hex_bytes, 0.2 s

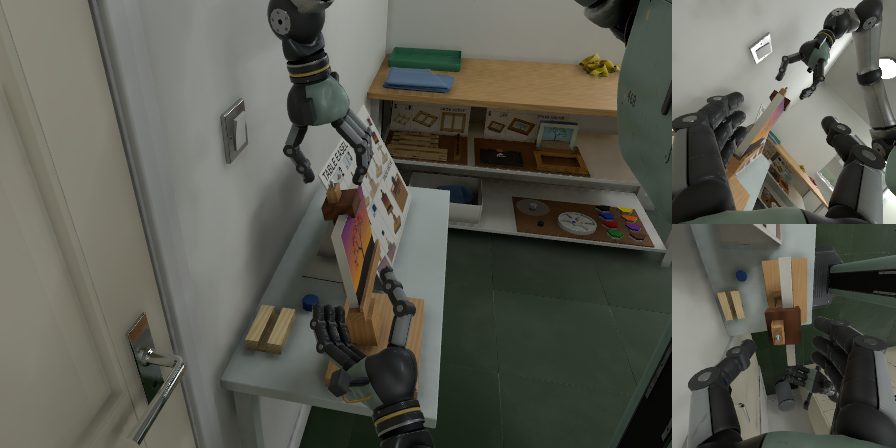R -3 360 713, 21 98 -3, 96 -21 -20, 66, tips 0 -43 145, 23 41 147, 0 41 147, -23 41 147. L 32 460 526, -28 -41 87, 71 -70 -10, 90, tips 0 55 145, 23 -53 147, 0 -53 147, -23 -52 147. Base. Camera 727, 0 54 84, 100 0 0

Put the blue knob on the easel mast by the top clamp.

7F5804719800800800798800800800800800800800800800800800800800800800800800800483800800800800800800800800800800800800800800800
